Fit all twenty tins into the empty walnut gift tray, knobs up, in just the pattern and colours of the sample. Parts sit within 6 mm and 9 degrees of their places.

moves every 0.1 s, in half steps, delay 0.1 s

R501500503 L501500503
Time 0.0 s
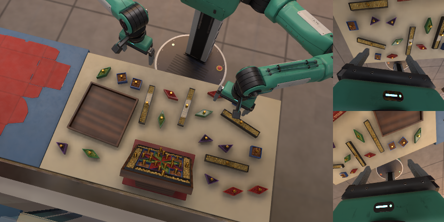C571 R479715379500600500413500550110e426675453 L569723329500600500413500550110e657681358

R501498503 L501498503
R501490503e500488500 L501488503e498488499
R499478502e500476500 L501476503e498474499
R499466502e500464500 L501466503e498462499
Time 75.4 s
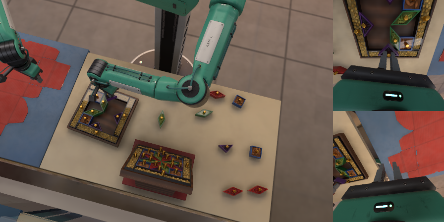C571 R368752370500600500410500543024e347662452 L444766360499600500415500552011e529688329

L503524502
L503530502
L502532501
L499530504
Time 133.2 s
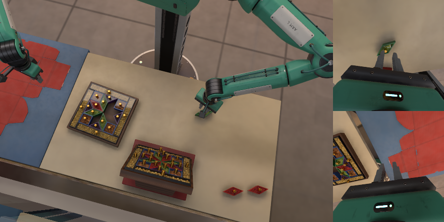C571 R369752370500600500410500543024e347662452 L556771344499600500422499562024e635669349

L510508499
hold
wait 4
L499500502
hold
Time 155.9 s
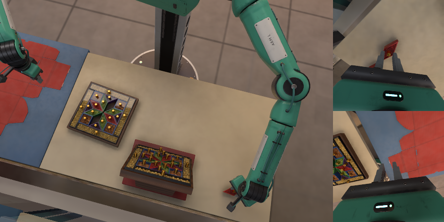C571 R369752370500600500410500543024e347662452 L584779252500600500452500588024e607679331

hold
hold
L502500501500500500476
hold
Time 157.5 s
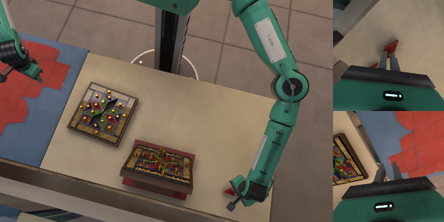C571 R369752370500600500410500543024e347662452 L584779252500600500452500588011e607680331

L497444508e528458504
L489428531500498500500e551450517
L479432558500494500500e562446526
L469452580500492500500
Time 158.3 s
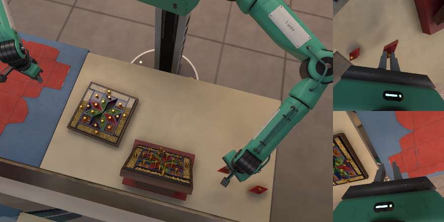C571 R369752370500600500410500543024e347662452 L574762277500600499444501583011e626665340

L441502600502488501500e514496512
L439502596502488501500e505492503
L435502591500488500500
L430502588500486500500
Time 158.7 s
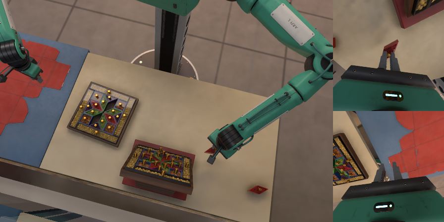C571 R369752370500600500410500543024e347662452 L563763295500600500437500578011e630664343

L424504586502486501500
L421502580502486501500
L417502575500486500500
L413502570500486500500e446514462
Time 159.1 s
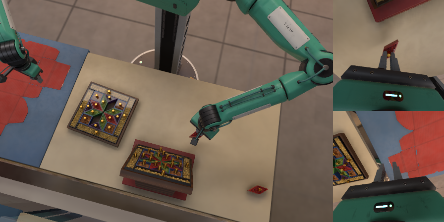C571 R369752370500600500410500543024e347662452 L546763314500600500429500571011e626666340

L408502567500486500500e436516458
L406500560502486501500e425520458
L402500555502486501500
L402502548500486500500
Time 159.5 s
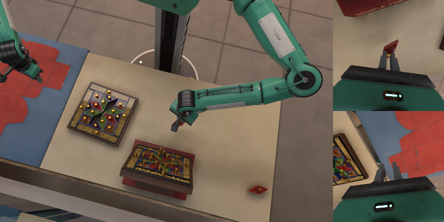C571 R369752370500600500410500543024e347662452 L526763328500600500422500563011e612671331

L397502540499486502500
L394500533499486502500e398522469
L392500530500486500500e393520473
L390500521500486500500e393520480
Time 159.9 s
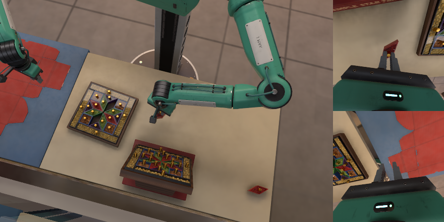C571 R369752370500600500410500543024e347662452 L501763338500600500415500553011e591677324

L391502517501488503500e395520489
L391500510501488503500e395518496
L391500505499488502500e396516501
L392500501499488502500e395514507
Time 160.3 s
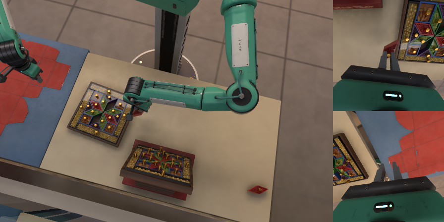C571 R369752370500600500410500543024e347662452 L476763341500600501410500544011e567681321

L392500496499488502500e399512512
L391500491500488500500e400510518
L392500486499488502500e398508524
L394500483499488502500e402506529
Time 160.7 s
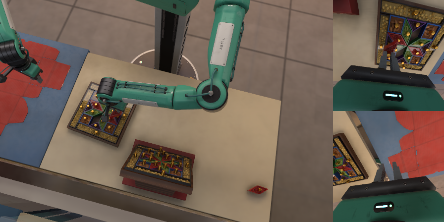C571 R368752370500600500410500543024e347662452 L452763339500600501407500535011e544684324

L399502482499490502500e406506534
L418510482499492502500e420508534
L442516486499494502500
L472512491
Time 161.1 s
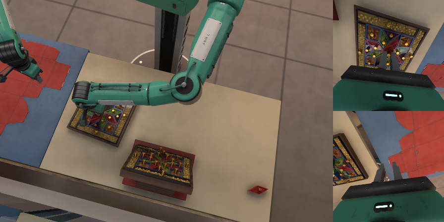C571 R368752370500600500410500543024e347662452 L433764336500600501404500529011e524686331

hold
hold
hold
hold
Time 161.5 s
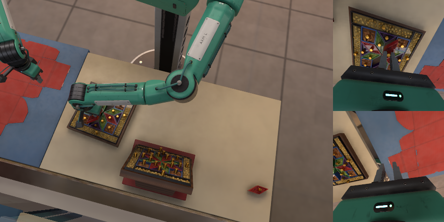C571 R369752370500600500410500543024e347662452 L429765335500600501404499528011e520687333

hold
hold
L503500499
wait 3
L502504501
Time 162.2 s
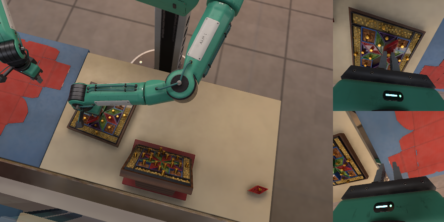C571 R368752370500600500410500543024e347662452 L429765335500600501404500528011e520687333

L502508501
L500510500
L500512500
L500512500
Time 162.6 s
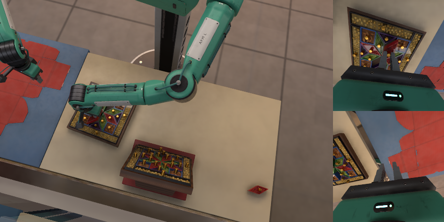C571 R368752370500600500410500543024e347662452 L429767334500600501404500528011e519687334

L502512501
L502512501
L503512502
L503512502
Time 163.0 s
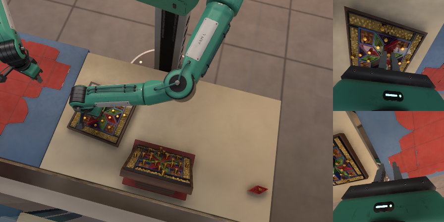C571 R368752370500600500410500543024e347662452 L429769334500600501404499528011e519689335

L503512499
L503510499
L502510501
L502512501
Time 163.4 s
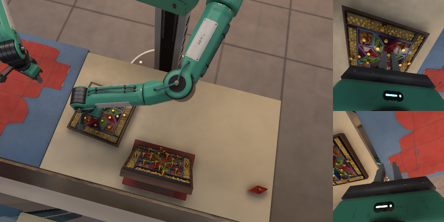C571 R368752370500600500410500543024e347662452 L429772334500600501404500528011e519690335

L503512499
L503512499
L502512501
L502512501
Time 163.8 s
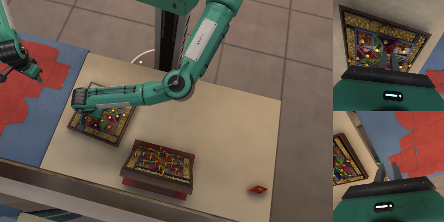C571 R368752370500600500410500543024e347662452 L429774334500600501404500528011e518692336

L503512502
L503510502
L502508501
hold
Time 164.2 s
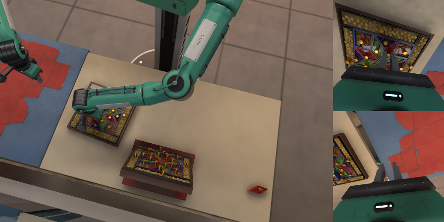C571 R368752370500600500410500543024e347662452 L429777334500600501404499528011e518693337

hold
L502500501499500502514
hold
L504500501500500500500
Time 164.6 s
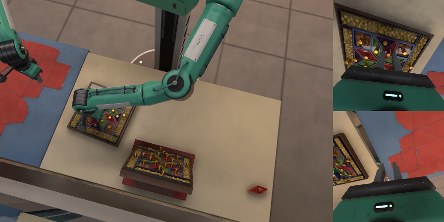C571 R368752370500600500410500543024e347662452 L429777334499600500404499528025e518693337

hold
L502500501
hold
hold
L509478501e508482488
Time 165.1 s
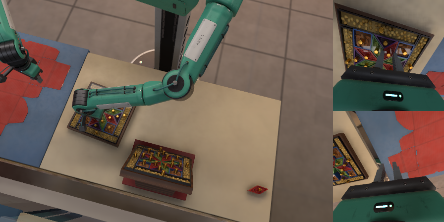C571 R368752370500600500410500543024e347662452 L429777334499600500404499528025e518693337

L522456500e524470475
L555460500500504500500e556474462
L588478501500508500500e583484457
L606492495500508500500e598488459
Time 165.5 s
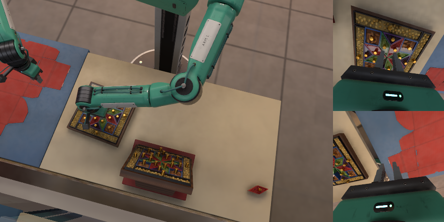C571 R368752370500600500410501543024e347662452 L437770334499600500405499530025e524689332

L611498494502508501500e601492466
L610502493501508498500e601490473
L611504491501510498500e600488479
L610502489500510500500e601488485
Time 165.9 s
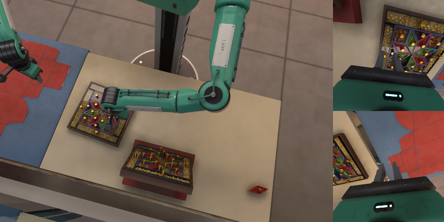C571 R368752370500600500410500543024e347662452 L460769332499600500407499536025e546686324

L611502487500508500500e600484489
L611504484501508498500e599482495
L609502480501510498500e600480501
L608502478500510500500e598480507
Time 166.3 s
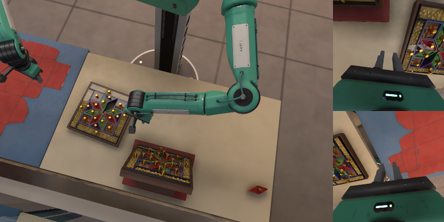C571 R369752370500600500410500543024e347662452 L484769329499600500409499542025e569683322

L606502477500508500500
L607502472501508498500
L606502469501508498500
L603500467500510500500e589474525
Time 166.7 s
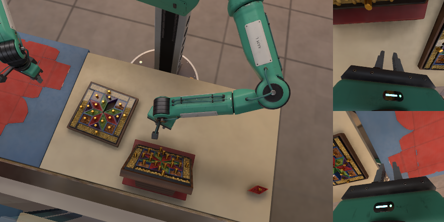C571 R369752370500600500410500543024e347662452 L504769324499600500412499547025e591679325

L604502465500510500500e582472528
L603502463500508500500e577474532
L600500460500508500500
L600502458498510499500
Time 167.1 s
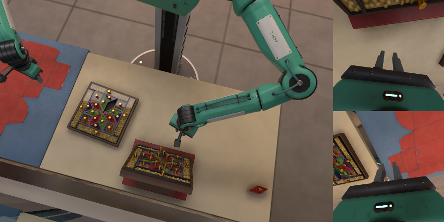C571 R369752370500600500410500543024e347662452 L529769315499600500416499554025e609674331

L599502455499510497500
L597502451501508498500
L596500448500508500500e543478529
L595500447500508500500
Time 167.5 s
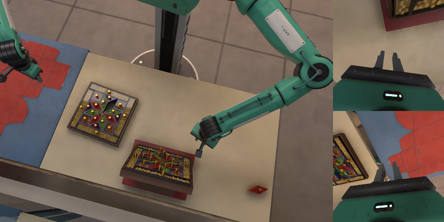C571 R369752370500600500410500543024e347662452 L550769304500600501420499560025e623670339

L593500446500508500500
L591502445500508500500
L589502441498510499500
L588502438498510499500
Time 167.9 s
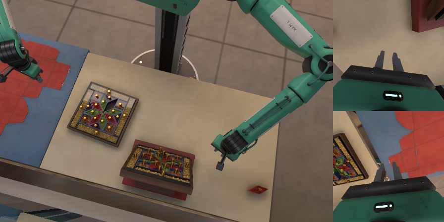C571 R369752370500600500410500543024e347662452 L568769293499600501423499564025e630667344

L587500437500508500500e503496502
L584500433500508500500e494496494
L581500431498508499500
L581500431498508499500
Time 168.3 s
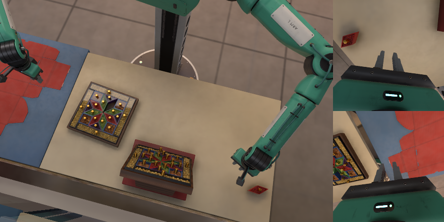C571 R369752370500600500410500543024e347662452 L589769276499600501429499570025e631667345

L579502430498510499500
L576504428498510499500
L571506429498508499500
L555518445500506500500
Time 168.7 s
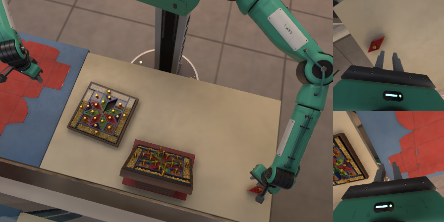C571 R369752370500600500410500543024e347662452 L606770260500600500434499575025e626671342

L536526464
L517520482498502499500
hold
hold
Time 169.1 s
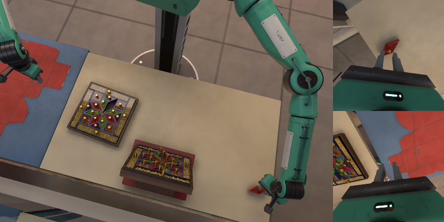C571 R369752370500600500410500543024e347662452 L613774253499600501436499576025e617677337

hold
hold
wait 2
L498500503
hold
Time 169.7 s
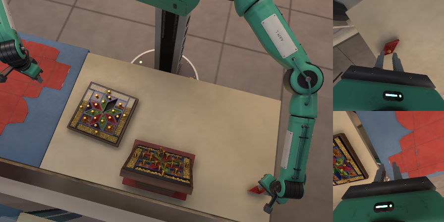C571 R369752370500600500410500543024e347662452 L613774253500600500436500577025e618677337

L499500502
hold
hold
L501512503e492500495
L501524503
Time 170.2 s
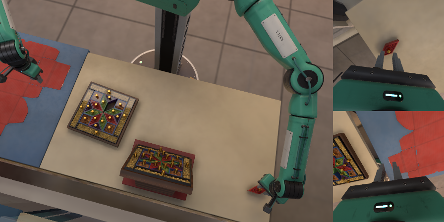C571 R369752370500600500410500543024e347662452 L613774253500600500436500576025e618677337

L501530503
L501528503
L501516503
L499504502
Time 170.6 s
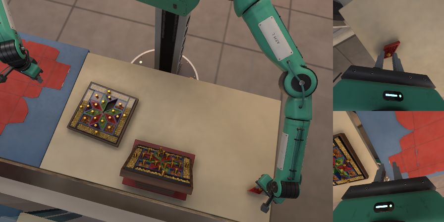C571 R369752370500600500410500543024e347662452 L613780254500600500436499577025e615680336

L501500503
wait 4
L502500501
hold
hold
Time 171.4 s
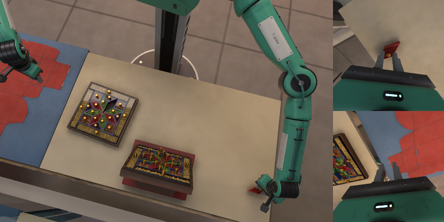C571 R369752370500600500410500543024e347662452 L613780254500600500436500577025e614681335

hold
L501500503500500500476
hold
hold
hold
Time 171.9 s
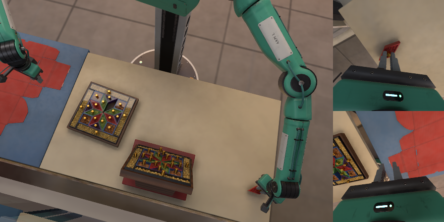C571 R369752370500600500410500543024e347662452 L613780254500600500436500576011e614681336

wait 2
L498472503
L496444507498498499500
L480428523498496499500
L459430545500494500500
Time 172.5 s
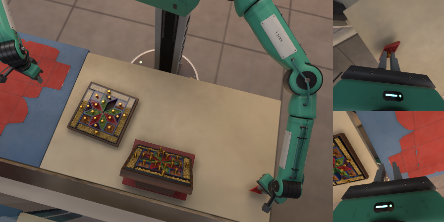C571 R369752370500600500410500543024e347662452 L613776254500600500435500576011e619676337

L439452563502492501500e552452534
L427480574502490501500e539468528
L420496579502488501500e530480524
L417502579502488501500e521488519
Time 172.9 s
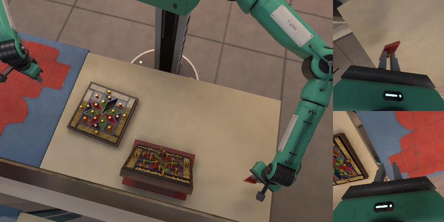C571 R369752370500600500410500543024e347662452 L601763266501600499431501572011e630666344

L417502579502488501500e512492510
L415502575502486501500
L414502573502486501500
L411504573502488501500
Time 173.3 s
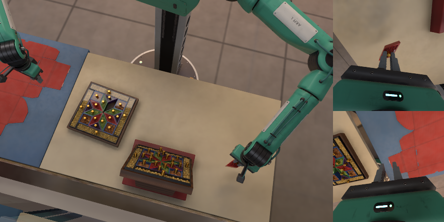C571 R369752370500600500410500543024e347662452 L582763283500600500424500565011e634664347

L411502570499488502500
L410502568499488502500e480504482
L409500565502488501500e472502474
L408500564502488501500e463506469
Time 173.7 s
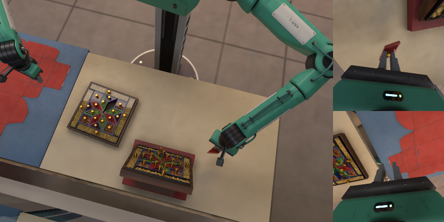C571 R369752370500600500410500543024e347662452 L563763298500600499418500557011e631665345

L408502564500488500500e462510468
L407502561500488500500e454514465
L405500557500488500500e441520462
L403500556502488501500e437520461
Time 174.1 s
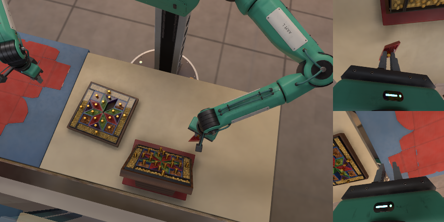C571 R369752370500600500410500543024e347662452 L545763310500600500414500551011e622668338

L403502556502488501500e430522461
L403502553499488502500e424520462
L401502552499488502500
L400502549500488500500
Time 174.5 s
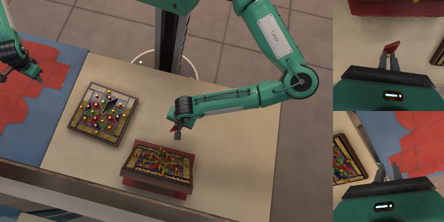C571 R369752370500600500410500543024e347662452 L521763324500600500409500541011e607672329

L400500547500486500500
L398500546501486503500e403522477
L398502543501488503500e398520481
L398502543500488500500e396522487
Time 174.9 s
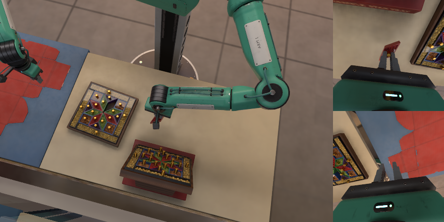C571 R369752370500600500410500543024e347662452 L499763334499600500405499531011e587678323

L397500540500488500500e396524494
L397500537499488502500e395520500
L396502535499488502500e396520506
L394500533499488502500e396518513
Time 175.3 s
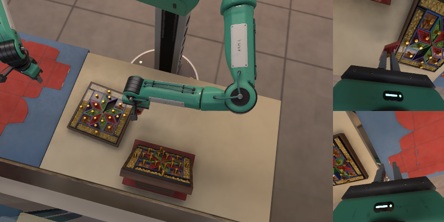C571 R368752370500600500410500543024e347662452 L476763343500600500403500523011e563683322

L395500532501488503500e397516518
L402504529501490503500e404514523
L420512524499492502500
L442516515499494502500
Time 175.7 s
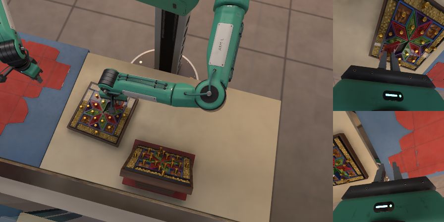C571 R368752370500600500410500543024e347662452 L453764349499600501401499514011e541687325

L471512507
hold
hold
hold
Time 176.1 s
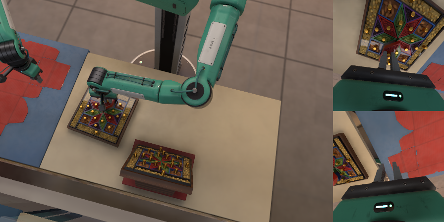C571 R368752370500600500410500543024e347662452 L444766351499600500401499511011e533689329

hold
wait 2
L504502501500498500500
hold
L502500501500500500500
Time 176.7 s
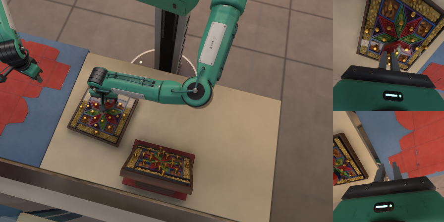C571 R368752370500600500410500543024e347662452 L445766351499600500401499511011e533689329

L502500501
hold
L502506501
L501516503
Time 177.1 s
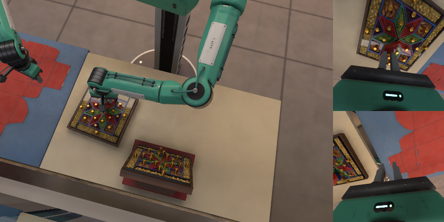C571 R368752370500600500410500543024e347662452 L445766351499600500401499511011e533689329

L502522504
L503518502498500499500
L503516499
L502518501
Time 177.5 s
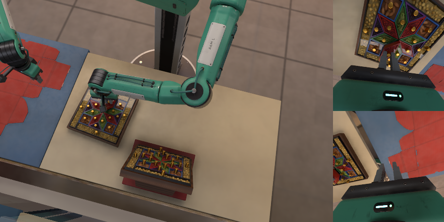C571 R368752370500600500410500543024e347662452 L444770352499600500401499511011e533691330

L502522501
L502524501
L502524501
L502522501
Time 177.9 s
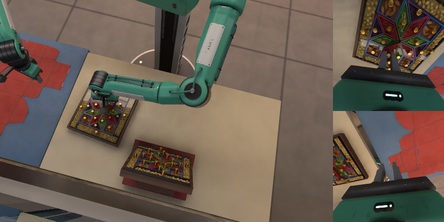C571 R368752370500600500410500543024e347662452 L444774352499600500401499511011e532694331

L502516501
Le496496499
hold
hold
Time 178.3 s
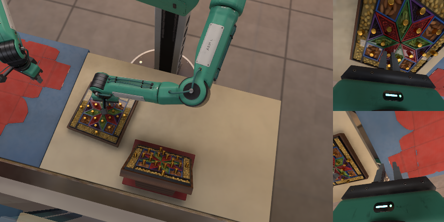C571 R368752370500600500410500543024e347662452 L444777352499600500401499511011e532695332

L502502501500500500513
hold
hold
hold
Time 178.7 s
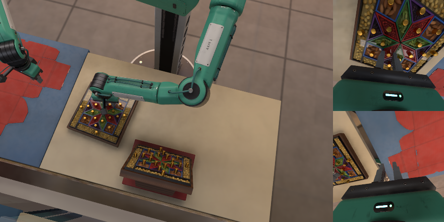C571 R368752370500600500410500543024e347662452 L444777352500600500401500511024e531695331

hold
hold
L503474499
L504444501
L511420495
